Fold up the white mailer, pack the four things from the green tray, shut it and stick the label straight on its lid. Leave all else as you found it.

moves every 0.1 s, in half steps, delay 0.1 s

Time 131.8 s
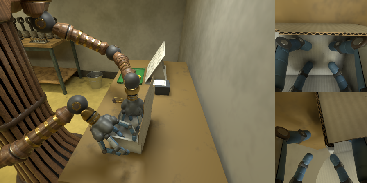C534 R484647358569571483571439536077t500453679i542496676m498550679r454500679e351634322 L492660407502600499448502585063t500539675i541497675m501456676r458498676e454588505

R506522479i476502491m504494500
R508520479i478501492m504491500
Ri480500493m505489499
Ri482499494m506487499
Ri483498495m506485498
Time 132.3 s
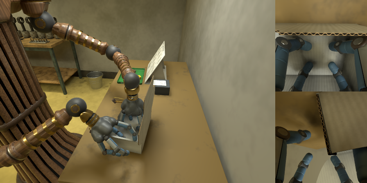C534 R484649358571569484569438537082t500453679i538502675m497555680r454500679e348635322 L492660407502600499448502585063t500538675i541497675m501456676r457498676e454588505

Rt500498500i487497497m506486498r497500500 Lt500510504r494502502
R510498489t500497500i489497497m507486498
R513474500497502509500i491496498m506485498 Lt500511504i508503504m499495503
R511458504497500518500t500499500i492497497 Lr493502503
R506448502500496528500i494498498m502494498 Lt500511504i509502504m499494503
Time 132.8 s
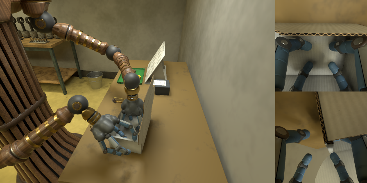C534 R485645358568571483571441537073t500450679i540500677m503543678r451500679e352634322 L492660407502600499448502585063t500539675i541498675m501456676r457499676e454588505

R504446501501492532500i497498498m497506500e602448461 Lt500513505i510502504m499492503r491501503
R504442501502490535500i498498499m496509501e606434456 L498532510t500515505i512503505m499491503r490501503
R506434502504486542500i500498499e619420461 L497526509t500517506i514503506m499489504r488501504
R507426505506482547500i506500501e627410468 L497520508t500519506i516504506m499488504r487501504
R495430502506484543500i510502502e601410465 L494508500t500520506i518504506m499488504r487501504
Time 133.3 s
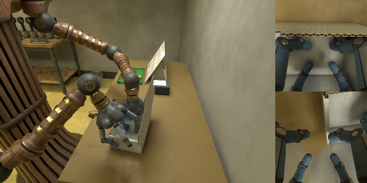C534 R485629358537592491584470545079t500450679i540498677m500548678r451500679e386615312 L492660407503600499448502585070t500542677i543499677m500453678r454500678e454588506

R475440497505486534500i509502502e564414453 L490498488t500520505i518503505m499489502
R454450487505490527500m500501500e529412432 L487478482t500517504i517502504r492501501
R419462470505494521500e485424413 L487442482i512500502m500501499r502500499
R391470455505496515500e446438405 L493408489t500494499i498499499m500506499r506500498
R380474451504496512500i501500500e425430398 L495392496t500488497i491498497r507500498
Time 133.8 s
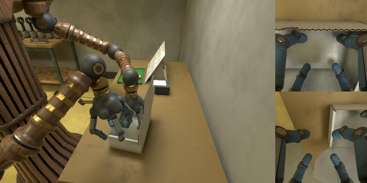C534 R472618353517598495585488551080t500450679i549500678m500549679r451500679e392598298 L491651404503600499448502585099t500563682i561502682m499444680r444500680e456585504

R381476454504496512500e419410395 L495400513t500489497i490498497m501504499
R383478454504496512500e410388396 L492428546t500494498
R384478455506498513500e405372405 L488460583501498503500
R384478457505498515500e402386425 L484486611501496503500t500499500m500501500
R383478459505498515500e397436451 L481502627e470488615
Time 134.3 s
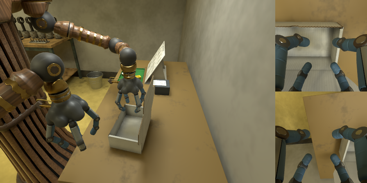C534 R440612339509600497584494553080t500450679i549500678m500550679r451500679e369572270 L489631416504600499447503585081t500550679i551500679m500450679r450500679e458577513

R384478457506498513500e389476472 L480506633499498502500e465474623
R394480458505498510500 L482506636501496503500e452486619
R436488476502498507500 L480508635e437502611
R478496496 L480508635501498503500e429504606
R499500504 L483510639501496503500e422504601
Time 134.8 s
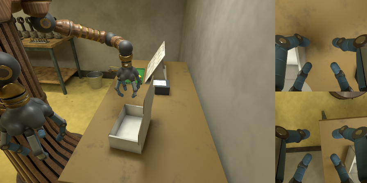C534 R416608329502600500584499555080t500450679i549500678m500550679r451500679e341563262 L482632451503600499445503584080t500550679i551500679m500450679r450500679e444575546

L481510638e418498595
L480506635501498503500e413494589
L478504635501496503500e409492584
L478506635e408488575
L480506635504498501500
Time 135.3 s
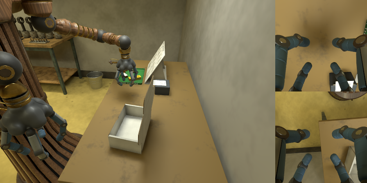C534 R417608330501600500584500555080t500450679i549500678m500550679r451500679e342562261 L477634489502600498443503582080t500550679i551500679m500450679r450500679e419574573

L480506633502496501500
L481506632501496503500
L480506633e411480544
L478504633502498501500e413476538
L478504633502496501500e415478533
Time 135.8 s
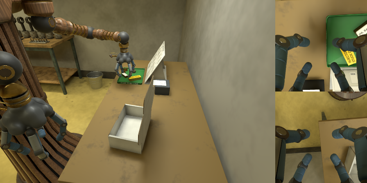C534 R417608330500600500584500555080t500450679i549500678m500550679r451500679e342562261 L471636526501600499441501581080t500550679i551500679m500450679r450500679e390571589

L479504631502496501500
L481504632502496501500
L481504632
L479504631502498501500e442480513
L478504633502496501500e452480510
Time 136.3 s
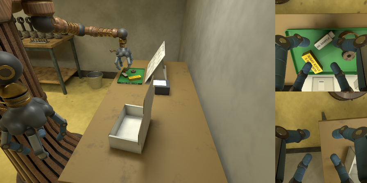C534 R417608330500600500584500555080t500450679i549500678m500550679r451500679e342563261 L465638562500600499439501579080t500550679i551500679m500450679r450500679e368566595

L479504631e457484507
L480504618502498501500e470484506
L488502568
L495500519503498499500
hold
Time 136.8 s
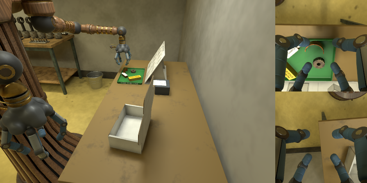C534 R417608330500600500584500555080t500450679i549500678m500550679r451500679e342563261 L461639590500600499437500578080t500550679i550500679m500450679r450500679e357562597

hold
hold
hold
R496498499
R494498498
hold
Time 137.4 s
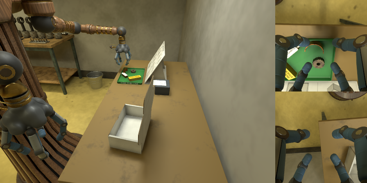C534 R417608330500600500584500555080t500450679i549500678m500550679r451500679e342562261 L461639590500600500437500578080t500550679i550500679m500450679r450500679e357562597

hold
hold
L500504500t500494500i495500500m500506500r505500500
L500508500t500489500i490500500m500511500r511500500
L498510499t500488500i489500500m500512500r511500500
L498512499t500488500i489500500m500513500r512500500
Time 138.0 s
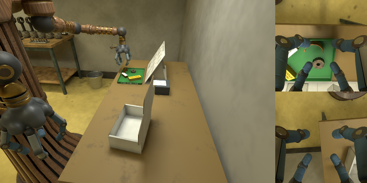C534 R416608330500600500584500555080t500450679i549500678m500550679r451500679e342562261 L461640590500600500437500578070t500544679i546500679m500455679r454500679e357563597

L498512499t500488500i489500500m500513500r512500500
L498510499t500495500i489500500m500506500r511500500
L497510501t500495500i495500500m500506499r505500500
L497510501500498500500t500497500i495500500r504500500
L499510502t500498499i498500499m500504499r503500499
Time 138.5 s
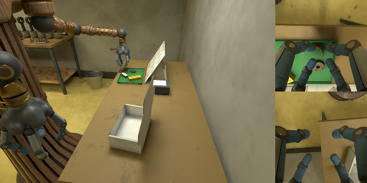C534 R416608330500600500584500555080t500450679i549500678m500550679r451500679e342562261 L461644590500600500437500578041t500530679i531500679m500470679r470500679e357565596

L500512500t500494497i491500496m500509496r509500496
L498512499t500499500i499500500m500501500r501500500
L498512499t500496499i495500498m500504498r505500498
L497510501t500494497i491500496m500508496r509500496
L498512499t500502501i501500501m500497501r497500501
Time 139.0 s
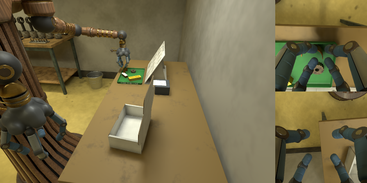C534 R416608330500600500584500555080t500450679i549500678m500550679r451500679e342562261 L461648590500600500436500577030t500525678i526500677m500476677r475500678e358567595

L498516499i504500503m500495503
L498520499
L498520499
L498518499
L507512498
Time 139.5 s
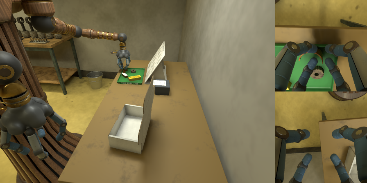C534 R416608330500600500584500555080t500450679i549500678m500550679r451500679e342562261 L461653591500600500436500577034t500527679i526500679m500474679r473500678e358570595

L514504497
L519498494
L521500495e523494500
L518500496
L516498497
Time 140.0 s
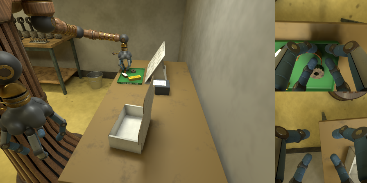C534 R416608330500600500584500555080t500450679i549500678m500550679r451500679e342562261 L466655590500600500436500577034t500527679i527500679m500473679r473500678e363570594

L510506497
L503514499
L498510499
L496502499
hold
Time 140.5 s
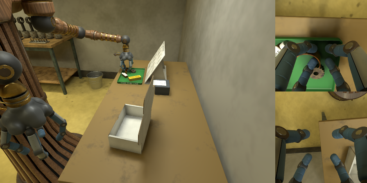C534 R416608330500600500584500555080t500450679i549500678m500550679r451500679e342562261 L468657590500600500436500577034t500527679i527500679m500473679r473500678e365571594

hold
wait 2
Lt500495500i495500500m500505500r504500500
hold
Lt500495500i495500500m500505500
Lt500495500i495500500m500505500r504500500
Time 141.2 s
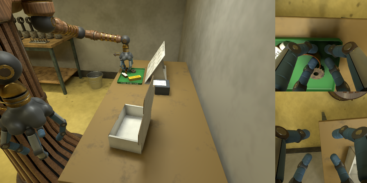C534 R416608330500600500584500555080t500450679i549500678m500550679r451500679e342562261 L468657590500600500436500577026t500523679i523500679m500477679r476500678e365571594

Lt500495500i495500500m500505500r504500500
Lt500495500i495500500m500505500r504500500
Lt500495500i494500500m500506500r505500500
Lt500495500i494500499m500506499r504500500
Lt500495500i494499499m500501499r505500500
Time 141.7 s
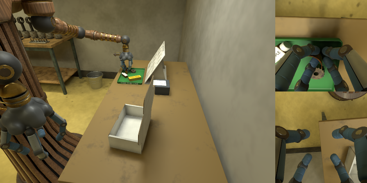C534 R416608330500600500584500555080t500450679i549500678m500550679r451500679e342562261 L468657590500600500436500577014t500516679i518501680m500482680r480500679e365571594

Lt500495500i494499499r505499500
Lt500495500i494499500r505499500
Lt500494500i494499500r506499500
L498498499i492500498r506500499
Li493500498r507500499
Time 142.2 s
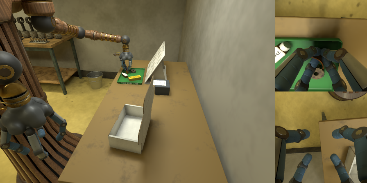C534 R416608330500600500584500555080t500450679i549500678m500550679r451500679e342562261 L468657590500600500436500577009t500510680i513500681m500482679r486500680e365571594

Lt500496498i494501497r505500498
Lt500493496i490501495m500506497r507500496
hold
Li490501495m500507497r508501496
Lr507501496
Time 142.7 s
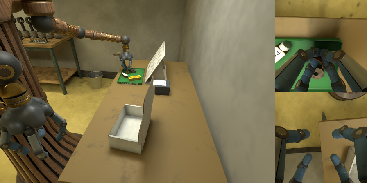C534 R416608330500600500584500555080t500450679i549500678m500550679r451500679e342562261 L468658590500600500436500577007t500508680i512499681m499482679r487499680e365571594

Li491501495
L498492499
L498482499t500495497r507500496
L498464499i492500495
L498446499
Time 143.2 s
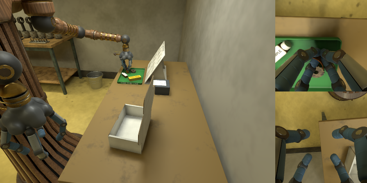C534 R416608330500600500584500555080t500450679i549500678m500550679r451500679e342562261 L468655590500600500436500577007t500508680i511499681m499482679r487499680e365571594

L498434499t500495497
L498430499r506500497e502462511
L498444499i492500496
L499474497
L499494497t500496497
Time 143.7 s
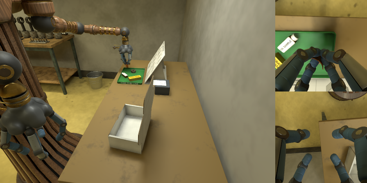C534 R416608330500600500584500555080t500450679i549500678m500550679r451500679e342562261 L468640590500600500436500577007t500508680i512498681m499482679r487499680e364563596

Li493499496
Lr505499497
L501492475500494500500
L505482434500484500500
L510474404500478500500e525504496
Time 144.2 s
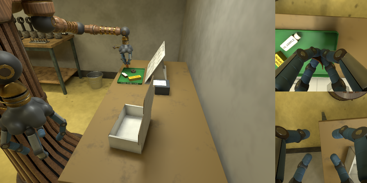C534 R416608330500600500584500555080t500450679i549500678m500550679r451500679e342562261 L469639586500600500434500575007t500509679i512498680m499482679r487499680e365563596

L509472395500478500500e534502495
L509472395500478500500i494499496e539506493
L509472397498476499500t500496497e544508491
R496498499 L510472397498476499500
L510474397498478499500t500497498i494498497
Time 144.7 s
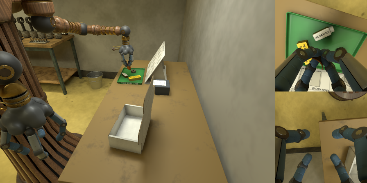C534 R416608330500600500584500555080t500450679i549500678m500550679r451500679e342562261 L472632558500600500419500558007t500509679i512498680m499482679r487499679e373565595

L510476397498478499500
L509480397497478501500e565508479
L509484395497478501500r504499497
L509488395500478500500
L511492395500476500500
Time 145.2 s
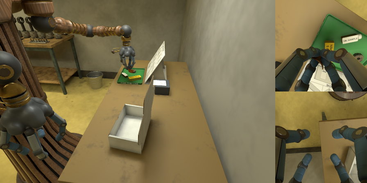C534 R416608330500600500584500555080t500450679i549500678m500550679r451500679e341562261 L476627529500600500408500539008t500509679i512498680m499482679r487499679e389567590

L509496395498476499500e578492467
L509498395498478499500t500497498e579470472
L509498395498478499500r504498498e581486460
L511498395498478499500e579510448
L511498395498478499500e575518442
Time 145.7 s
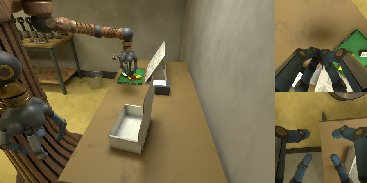C534 R416608330500600500584500555080t500450679i549500678m500550679r451500679e341562261 L480626500500600500402500518008t500509678i512498680m499482679r487499679e411566581

L509498395498476499500i495498497e575516436
L509498395498476499500e572514433
L509500395499478497500e569516428
L509500395499478497500e566516424
L510504397498478499500e562516420
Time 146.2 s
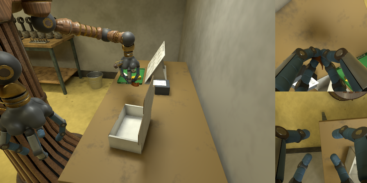C534 R416608330500600500584500555080t500450679i549500678m500550679r451500679e341562261 L483626470501600500400501496008t500509678i512498680m499482679r487499679e432570563

L510506397498478499500e557516416
L509510397499478497500e553514415
L509512397499478497500e549512414
L510512397498476499500e544512410
L510514397498476499500e538512410
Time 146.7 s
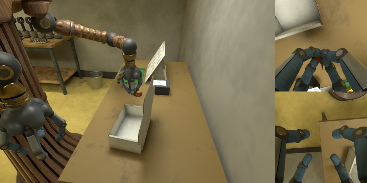C534 R416608329500600500584500555080t500450679i549500678m500550679r451500679e341562261 L487629441501600500403501474008t500509678i512498680m499482679r487499679e448573540

L510514399497478497500e532510407
L510514399497478497500t500498498e528510406
L510516399499478497500i495497497e525508403
L510516399499478497500e522504401
L508510422496482499500e513502426
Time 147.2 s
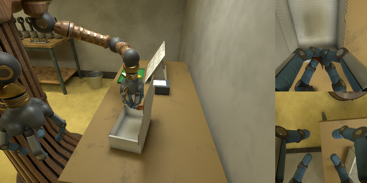C534 R416608329500600500584500555080t500450679i549500678m500550679r451500679e341562261 L491634412501600501412501453008t500509678i512498680m499482680r487499679e458576514

L504502465
L501498498
hold
hold
hold
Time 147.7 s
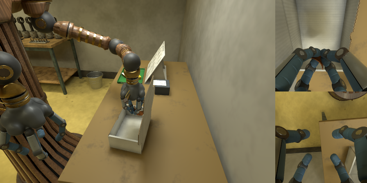C534 R416608330500600500584500555080t500450679i549500678m500550679r451500679e341562261 L492635405501600499414501448008t500509678i512498679m499482680r487499679e460576504

hold
L500498504
hold
hold
hold
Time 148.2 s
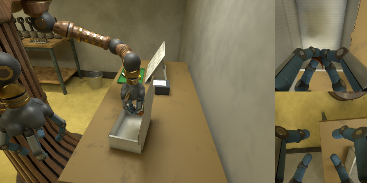C534 R416608329500600500584500555080t500450679i549500678m500550679r451500679e341562261 L492635405501600499414501448008t500509678i512498679m499482680r487499679e460576505

hold
L497522503
L497548503
L497564503
L499566502501500498500e489526494
L499562502e491520495
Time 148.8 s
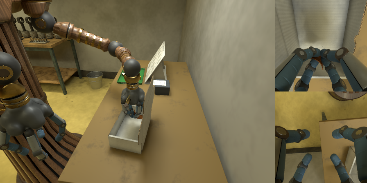C534 R416608329500600500584500555080t500450679i549500678m500550679r451500679e341562261 L492644405501600499414501448008t500509678i512498679m499482680r487499679e457581505

L499552502
L497536503
L497520503
L499508502
hold
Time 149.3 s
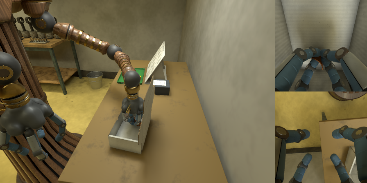C534 R416608329500600500584500555080t500450679i549500678m500550679r451500679e341562261 L492657405502600500414501448008t500509678i512498679m499482680r487499679e455586504

hold
Li496498498
Lt500508501i506498500m501498498r494499500
Lt500528503i525498502m501483500r477499502
Lt500535502i535498501m501474500r468499501
Lt500529499i532500500m500476500r471500500
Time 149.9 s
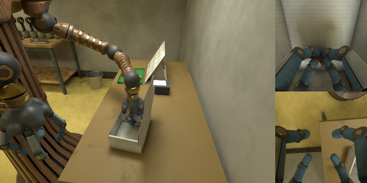C534 R416608329500600500584500555080t500450679i549500678m500550679r451500679e341562261 L492657405502600500414501448021t500519679i518497679m500478678r481498679e455586504

Lt500515498i518501499m500485500
Li507502499
Lt500501500r498501500
Li499501499
Lt500499500i499501500
Lt500499500i499501500
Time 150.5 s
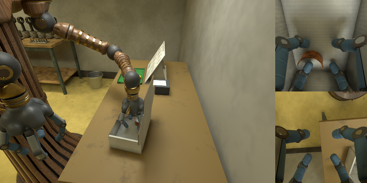C534 R416608329500600500584500555080t500450679i549500678m500550679r451500679e341562261 L492657405502600500414501448074t500547679i547498679m500454679r453499679e455586504

Li499501500r501501500
L497496503
L497482503t500499500i499501500
L499462502i499501500
L499428502e516468497
L499404504e521454501
L498402516500496500500e518456509
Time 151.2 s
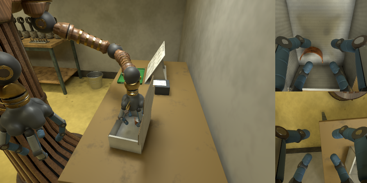C534 R416608329500600500584500555080t500450679i549500678m500550679r451500679e341562261 L492648405502600499414501448072t500546678i546500679m500454679r454500679e457583504

L498418535499492502500e510468525
L497454576499484502500e493490559
L496488614499478502500e474508593
L497504635499474502500e468492614
L496506637501472503500e462488614
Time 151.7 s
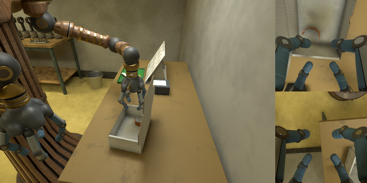C534 R416608329500600500584500555080t500450679i549500678m500550679r451500679e341562261 L491632420502600499421501439072t500546678i546500679m500454679r454500679e456577519

L495504635501470503500e452500606
L494506632501472503500e442512600
L495506635502472501500e435514593
L495506635502472501500e431512589
L495506635501472503500e429510582
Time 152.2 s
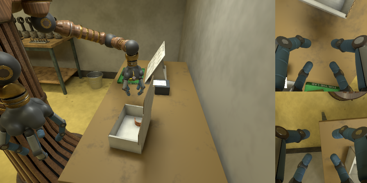C534 R416608329501600500584500555080t500450679i549500678m500550679r451500679e341562261 L490633457502600499440501420072t500546678i546500679m500454679r454500679e440578549

L496506633501472503500e427506575
L496504633502472501500e425504570
L496504633502472501500e423504563
L496506633502472501500e423502557
L496504633502472501500e426498551
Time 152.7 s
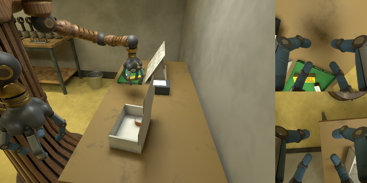C534 R416608330501600500584500555080t500450679i549500678m500550679r451500679e341562261 L488635494501600499463500407072t500546678i546500679m500454679r454500679e418580571

L496504633500472500500e430496544
L496504631500472500500e435496538
L496504631502472501500e439496533
L496504631502472501500e445494527
L496504633502472501500e449492524
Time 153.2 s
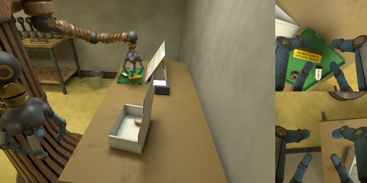C534 R416608330501600500584500555080t500450679i549500678m500550679r451500679e341562261 L487637531501600499490499401072t500546678i546500679m500454679r454500679e397580583

L494504632502472501500e454490521
L494504630502472501500e461490518
L494502630502472501500e469490514
L494502630503472499500e474490512
L496504620503474499500e481488510
